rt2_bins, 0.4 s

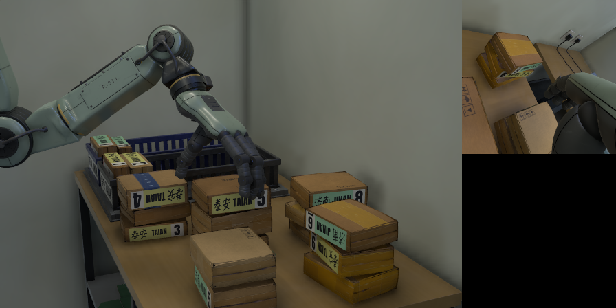R 456 -293 168, -18 -7 -98, 39 -92 0, 115, tips 20 -29 138, 27 142 138, 5 142 140, -16 143 135. Base. Camera -22 -1221 521, 46 84 -27, 88 -48 -1

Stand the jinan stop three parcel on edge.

0 127 70 102 127 129 39 0 128 128 128 128 128 128 128 128 128 128 128 128 128 128 128
